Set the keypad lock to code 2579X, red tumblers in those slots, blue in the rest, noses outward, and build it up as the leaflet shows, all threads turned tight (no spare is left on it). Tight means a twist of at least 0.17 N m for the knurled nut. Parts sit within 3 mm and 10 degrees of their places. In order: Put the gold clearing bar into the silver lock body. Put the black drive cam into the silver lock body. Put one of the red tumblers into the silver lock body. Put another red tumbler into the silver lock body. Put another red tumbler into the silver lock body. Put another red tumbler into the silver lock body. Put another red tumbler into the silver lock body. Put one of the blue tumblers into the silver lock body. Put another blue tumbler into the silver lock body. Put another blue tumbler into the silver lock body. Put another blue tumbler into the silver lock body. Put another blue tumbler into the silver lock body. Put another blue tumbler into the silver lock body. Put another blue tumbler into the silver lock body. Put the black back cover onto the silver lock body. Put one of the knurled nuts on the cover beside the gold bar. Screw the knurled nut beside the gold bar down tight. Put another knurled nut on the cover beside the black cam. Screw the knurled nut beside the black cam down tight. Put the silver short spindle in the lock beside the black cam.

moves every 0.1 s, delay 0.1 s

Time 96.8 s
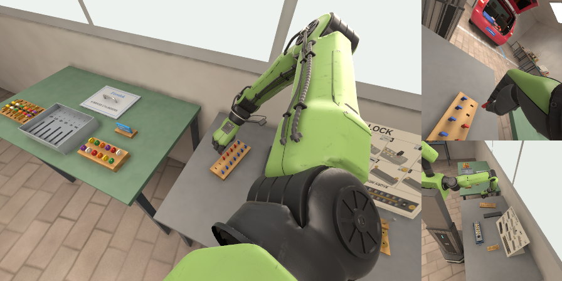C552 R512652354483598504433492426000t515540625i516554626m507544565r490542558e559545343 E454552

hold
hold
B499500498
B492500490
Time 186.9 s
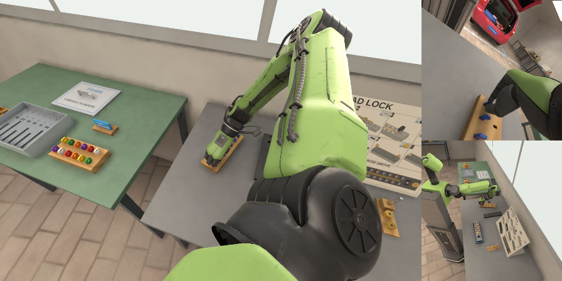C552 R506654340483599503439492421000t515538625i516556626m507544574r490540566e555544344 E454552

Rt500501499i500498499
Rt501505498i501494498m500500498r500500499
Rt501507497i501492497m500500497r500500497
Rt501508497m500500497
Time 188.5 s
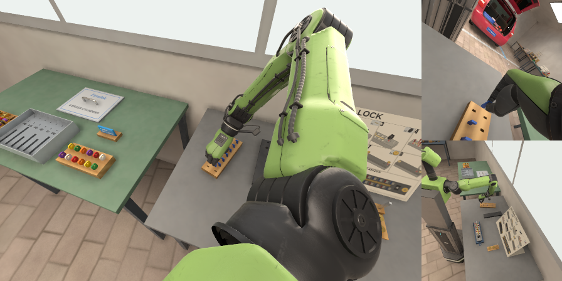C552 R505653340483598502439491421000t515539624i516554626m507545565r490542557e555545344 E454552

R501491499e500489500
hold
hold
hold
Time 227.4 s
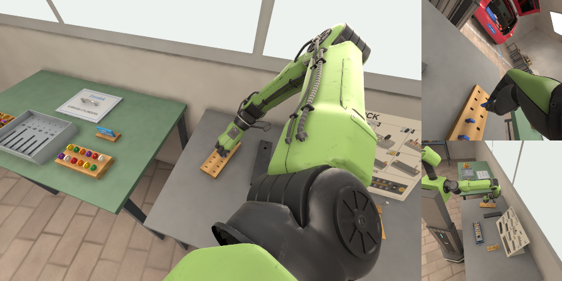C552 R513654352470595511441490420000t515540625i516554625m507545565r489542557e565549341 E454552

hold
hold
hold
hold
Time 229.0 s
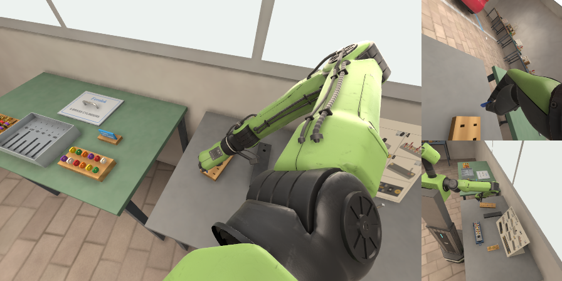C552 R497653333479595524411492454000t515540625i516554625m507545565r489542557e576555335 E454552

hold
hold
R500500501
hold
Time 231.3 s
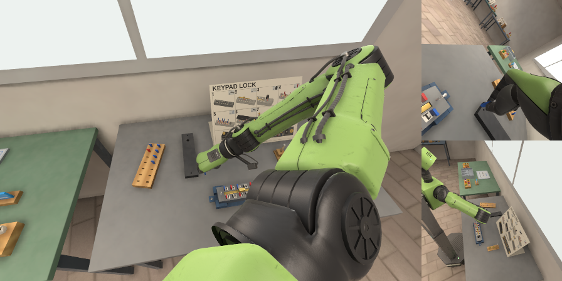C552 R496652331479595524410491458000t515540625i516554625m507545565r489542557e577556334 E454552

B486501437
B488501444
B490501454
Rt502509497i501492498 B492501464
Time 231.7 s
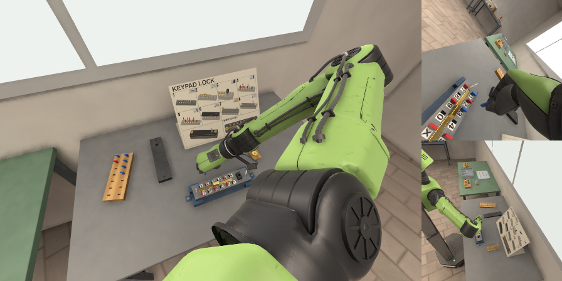C552 R496652331480595524409491459000t515540625i516554625m507545565r489542557e577556334 E454552

R498500501 B495501476
B497501488
R498499500500499500500
hold
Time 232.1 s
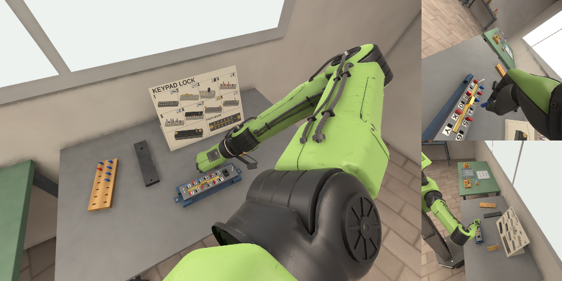C552 R496652331480595524409491459000t515540624i516555626m507545565r489542557e577555334 E454552

hold
hold
R501500500499498500500 B500500500
R501500500498496501500
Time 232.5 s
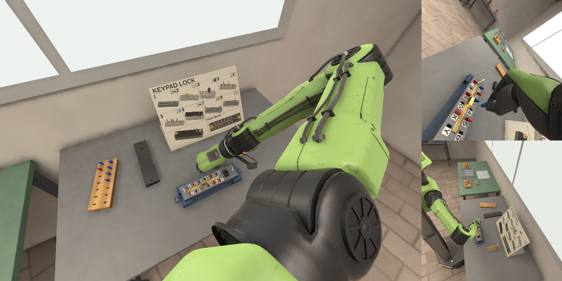C552 R496652331480595524410491458000t515540624i516555626m507545565r489542557e577555334 E454552

R500500500498497501500
hold
hold
R500500500
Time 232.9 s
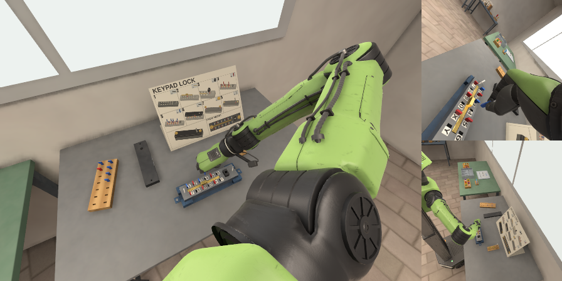C552 R496652331478595521411489455000t515540624i516555626m507545565r489542557e576555334 E454552

R500505500e500505500
R500513500e500513500
R499520500e500519500
R499521500e499521501
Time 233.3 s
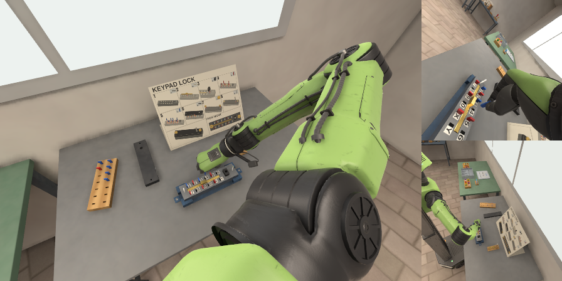C552 R496652331478595521411490455000t515540624i516555626m507545565r489542557e576555335 E454552

R499517500e499517501
R499509500e499509500
hold
hold
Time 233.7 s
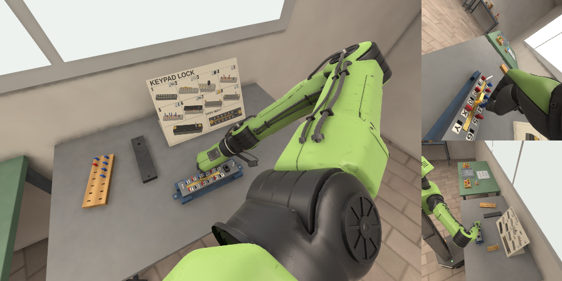C552 R496652331478595521411490455000t515540624i516555626m507545565r489542557e576555334 E454552

hold
hold
R501501500
hold
hold
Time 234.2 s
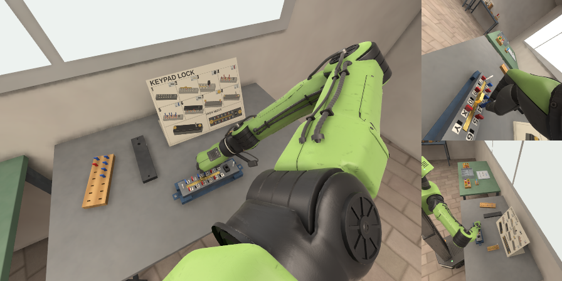C552 R496652331478595521411490455000t515540624i516555626m507545565r489542557e576555335 E454552

Rt501507498i501491497
hold
hold
hold
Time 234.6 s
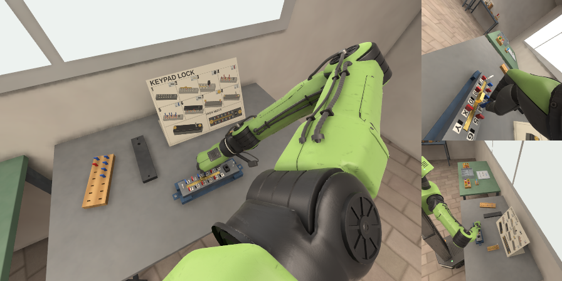C552 R496652331478595521411490455000t515540625i516554626m507545565r489542557e576555334 E454552

R499500499501502501500
R499500499501504501500
hold
hold
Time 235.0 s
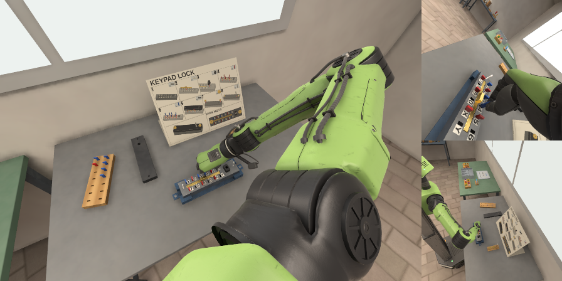C552 R496652331478595523410489458000t515540625i516554626m507545565r489542557e578556333 E454552

hold
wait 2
R500500499
hold
hold
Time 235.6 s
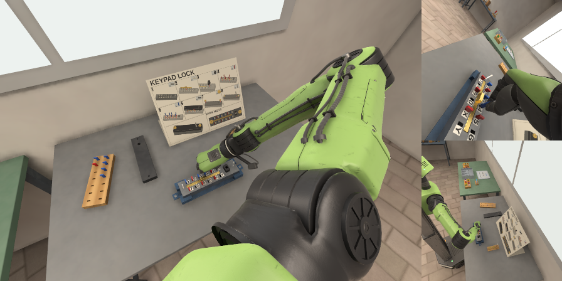C552 R496652331478595523410489458000t515540625i516554626m507545565r489542557e578556333 E454552

hold
R500501500
R500504500
R500505500
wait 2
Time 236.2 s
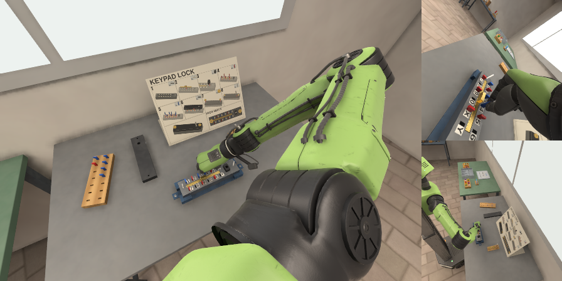C552 R496652331478595523410489458000t515540625i516554626m507545565r489542557e578557333 E454552

hold
hold
R500502500
R500507500e501507500
R500511500e501511500
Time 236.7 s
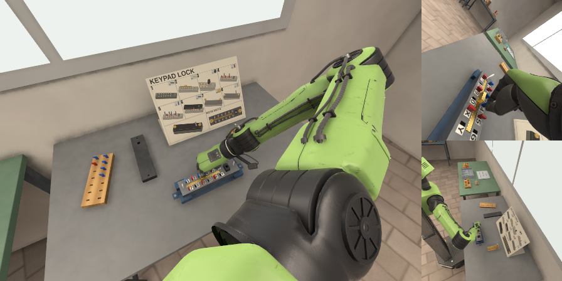C552 R496652331478595523410489458000t515540625i516554626m507545565r489542557e578556333 E454552

R500509500e500509500
hold
R500501500
hold
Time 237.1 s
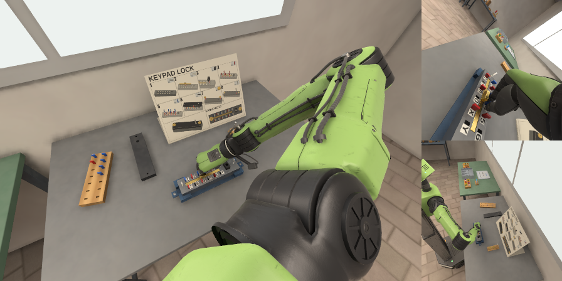C552 R496652331478595523410489458000t514540625i516554626m507545565r489542557e578556334 E454552

hold
hold
Rt502504499i501496499
Rt501500500i500499500
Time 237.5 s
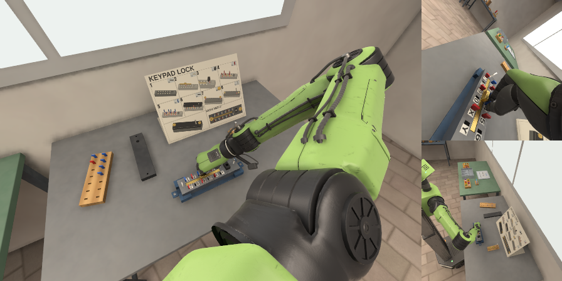C552 R496652331478595523410489458000t514540625i516554626m507545565r489542557e578556333 E454552

Rt500498500i500501500
Rt500497500i500502499
Rt500495500i499503499
Rt500493500i499505499m500500502r500499502
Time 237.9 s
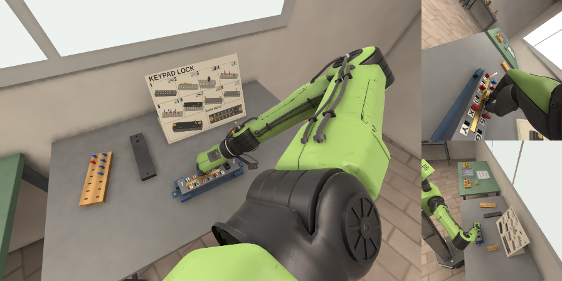C552 R496652331478595523410489458000t514539624i516556626m507545565r489542557e578556333 E454552

Rt501493500m500501504r500499505
Rt502493501i500502500m500499506r501498506
Rm500499505r501499505
Rm500500502r500500504
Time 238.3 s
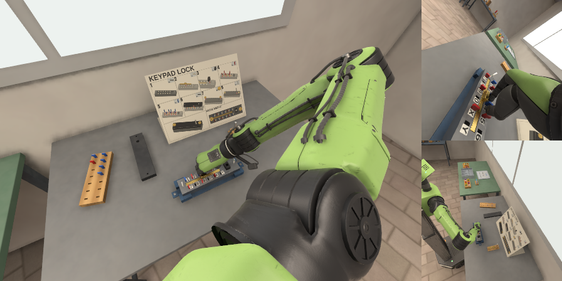C552 R496652331478595523410489458003t514535624i516561625m507544570r490540563e578556333 E454552

Ri500499500m500500502
Rt503495501m500500502
hold
R501498500t503495502m500500502
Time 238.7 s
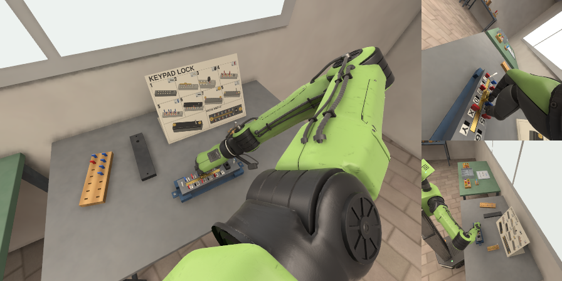C552 R496652331478595523410489458003t514534624i516560625m507544573r490541566e578556333 E454552

R501491500e501492499
R500483500e501484499
R500478500t500501500e500479500
R500479500t499504499e500479500
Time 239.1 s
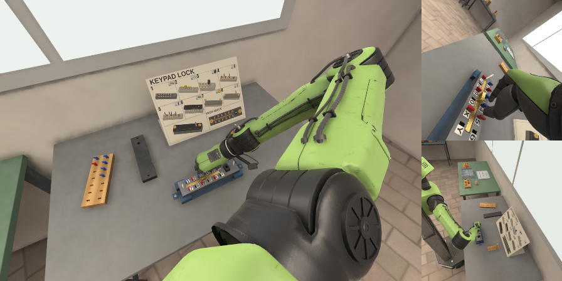C552 R496652331478595523410489458008t517529626i516560625m507544574r490541566e578558333 E454552

R500485500e501485499
hold
R500499500t499501500
hold
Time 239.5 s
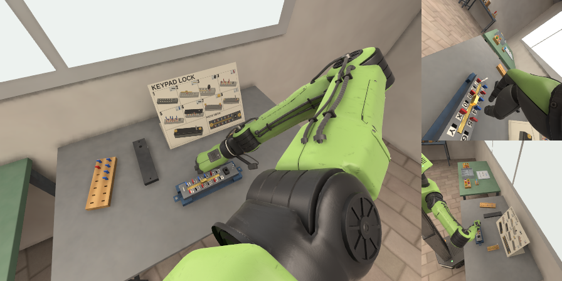C552 R496652331478595523410489458004t516533625i516560625m507544574r490541566e578557333 E454552

hold
hold
B501500504
B503500512
B505500524
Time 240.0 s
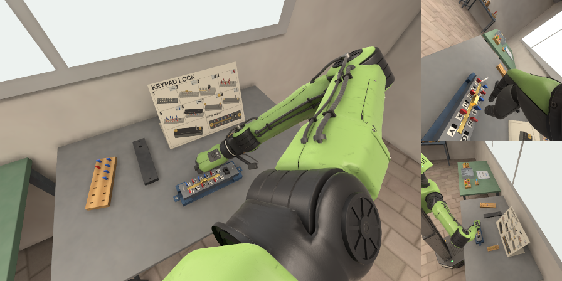C552 R496652331478595523410489458004t515533625i516560625m507544574r490541566e578556333 E454552

B508500536
B510500547
B512501557
R499499500 B514501565
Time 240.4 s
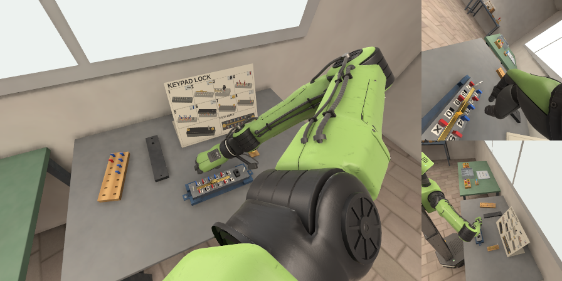C552 R496652331478595523410489458003t515533625i516560625m507544574r490541566e578556333 E454552

B516501571
B516501575
B517501579
R499500499 B517501580
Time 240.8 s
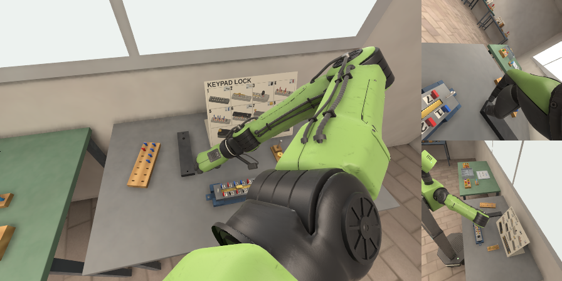C552 R496652331478595523410489458003t515533625i516560625m507544574r490541566e578556333 E454552

B518501581
B517501579
B517501575
B515501570
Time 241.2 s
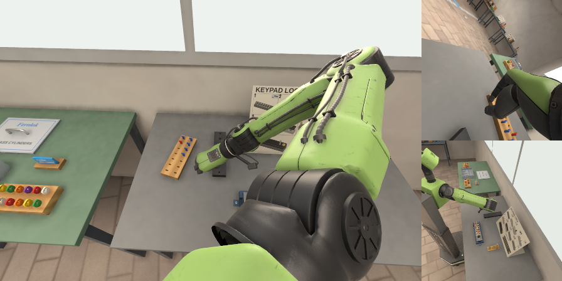C552 R496652331478595523410489458003t515533625i516560625m507544574r490541566e578556333 E454552

B514501563
B512501554
B510501545
B507501534
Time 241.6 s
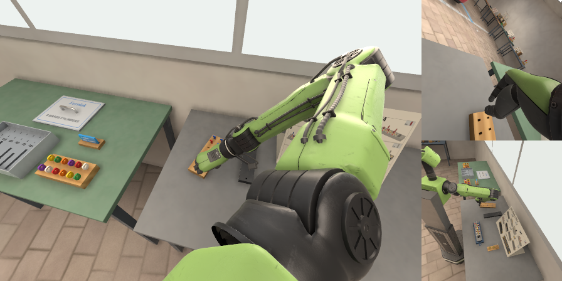C552 R496652331478595523410489458003t515533625i516560625m507544574r490541566e578556333 E454552

R501500499 B505501523
B502500511
R502500500
hold
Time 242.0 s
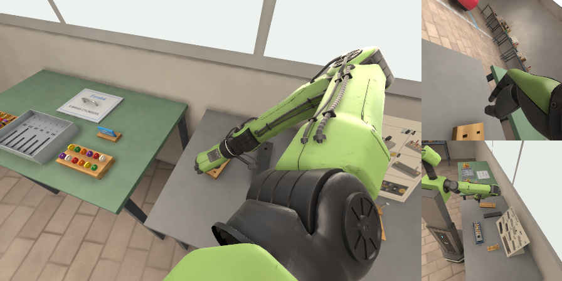C552 R496652331478595523410489458003t515533625i516560625m507544574r490541566e578556333 E454552

hold
hold
hold
R504504507500497500500i500501500
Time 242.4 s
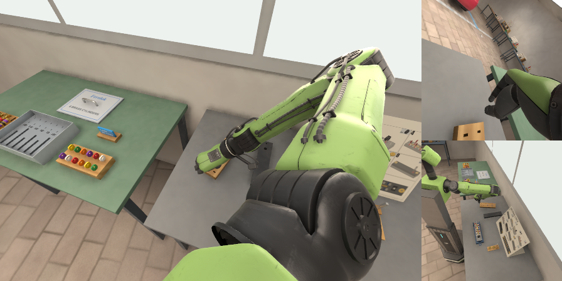C552 R496652331478595523410489458003t515533625i516560625m507544574r490541566e578557333 E454552

R511507514501493499500
R518511524501488499500
R523510530501484499500
R526507534501483499500
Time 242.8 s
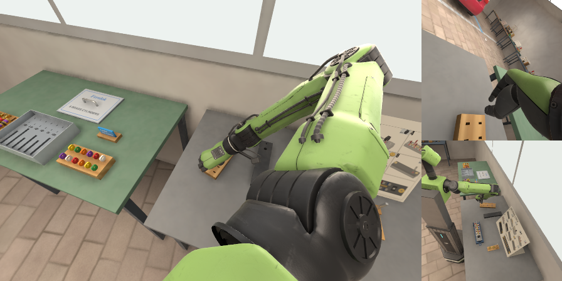C552 R500655336476595522414490450004t515533625i516560625m507544574r490541566e576555335 E454552

R528502533501483499500
R529498532500484499500
R528494530500484500500
R522492525500487500500
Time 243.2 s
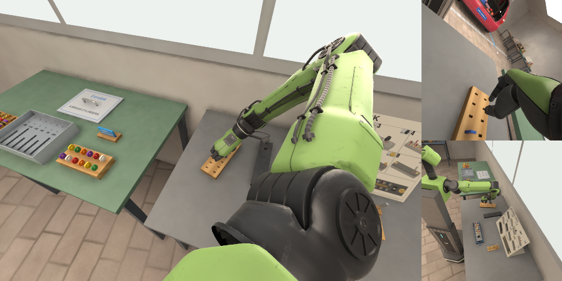C552 R510657348473595517427491432004t515533625i516561625m507544574r490541566e570552338 E454552

R515492518499491500500
R508495509499495499500
hold
hold
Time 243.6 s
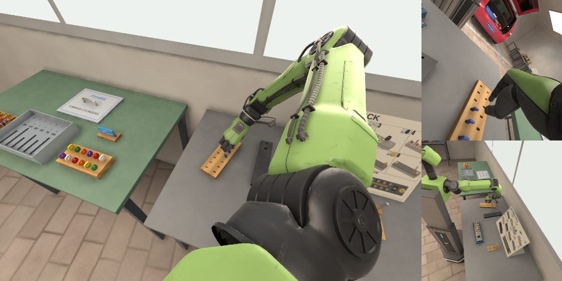C552 R519653358470595511440490421004t515533625i516561625m507544574r490541566e566550340 E454552

hold
R498500499501500500500
R497499499
R498499500501500500500
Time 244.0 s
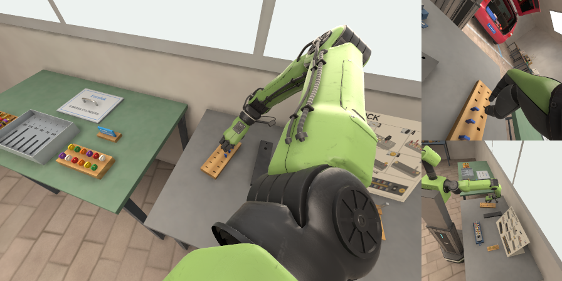C552 R518653358471595511440491420004t515533625i516561625m507544574r490541566e566550341 E454552

hold
hold
R500500499
R500505499e500504500
R500513499e500513500
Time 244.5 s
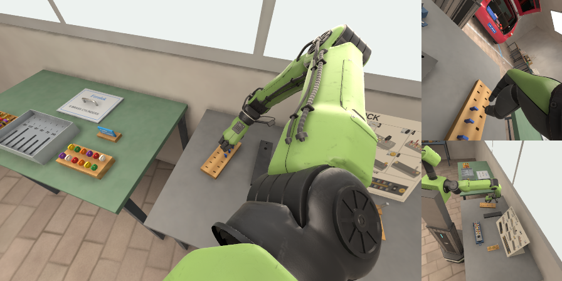C552 R518653358470595512440491420004t515533625i516561625m507544574r490541566e566550341 E454552

R500521500e500520500
R499525501e500523500
R499524501e500523500
R499519500e500521500
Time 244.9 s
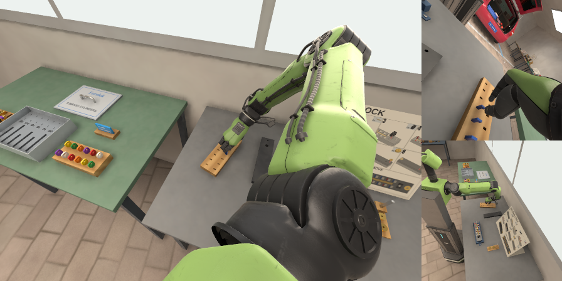C552 R518654358471595512440492420004t515533625i516561625m507544574r490541566e566550340 E454552

R499511500e500512500
hold
hold
Rt500503500i500499500
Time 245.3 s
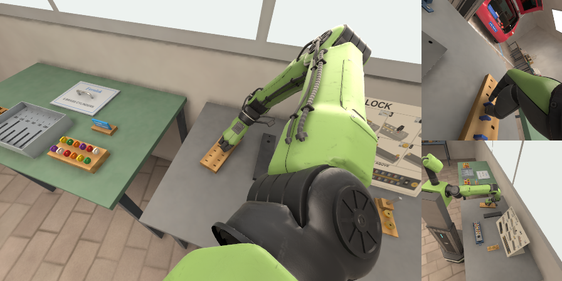C552 R518653358470595512440492420004t515533625i516561625m507544574r490541566e565550340 E454552

Rt500506499i500496500
Rt500506499i500496500
Rt500505500i500495500
Ri501495500
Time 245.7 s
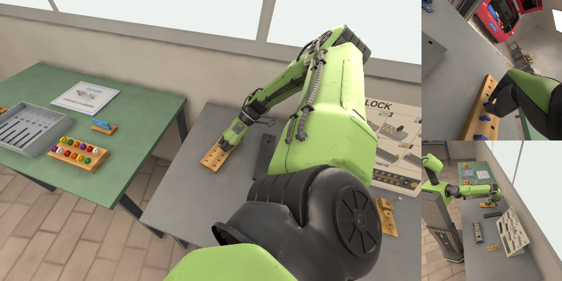C552 R518654358470595512440492420000t515538624i516557625m507544574r490541566e566550340 E454552

Rt500499500i500497500
Rt501504498i501495498m500500499
Rt501507497i501493497m500500497r500500497
Rt501508497i501495497
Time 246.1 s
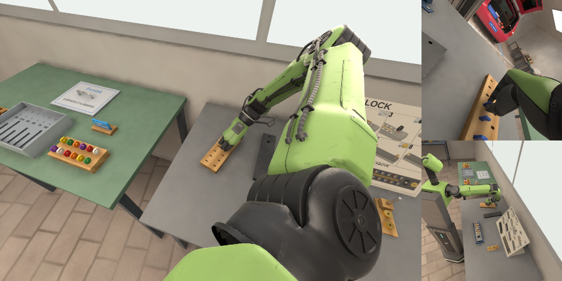C552 R518653358470595512440492420000t515539624i516555626m507544574r490541566e566550341 E454552

Rt501508498i501494498m500500497r500500497
R500499500m500500497r500500497
Ri501493498m500500497
Rm500500497r500501497
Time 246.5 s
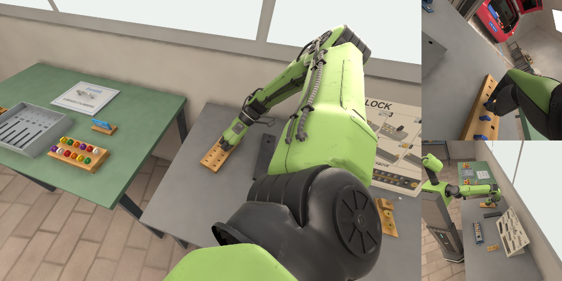C552 R518653358470595512440492420000t515540624i516555625m507544570r490541562e566550341 E454552

hold
R500497499m500500497r500501498e500497500
R500491499e500491500
R500482499e500483500
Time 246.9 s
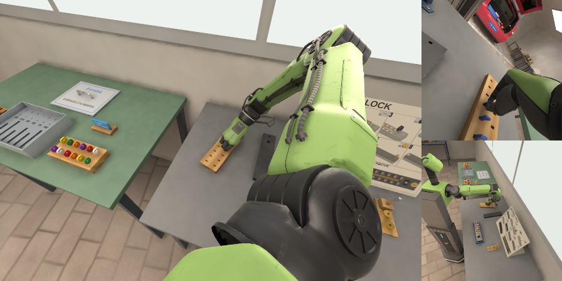C552 R518653358470595512440491420000t515540624i516555625m507544567r490542559e566550340 E454552

R500475499e500478500
R500471500e500476500
R500471499e500476500
R501473499e500477500
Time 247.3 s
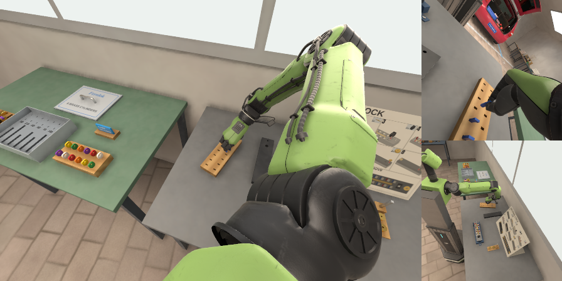C552 R518653358470595512440491420000t515540624i516555625m507544565r490542558e566549341 E454552

R501475499e500477500
R501477499e500478500
R501481498e500478500
R501489498e500486500
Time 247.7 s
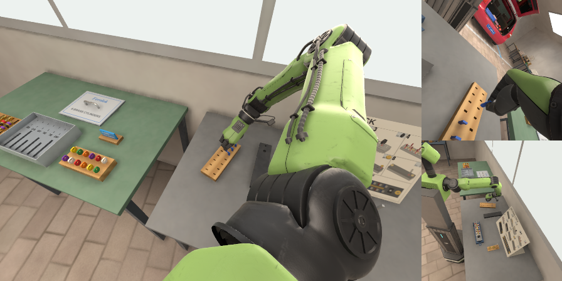C552 R518652358470595511440490420000t515540624i516555625m507544565r490542558e565548340 E454552

R500496499
hold
hold
hold
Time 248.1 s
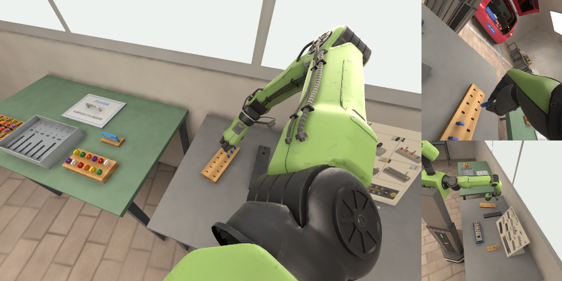C552 R518654358470595512440492420000t515540624i516555625m507544565r490542558e566550341 E454552

hold
hold
R500498500
R500498500
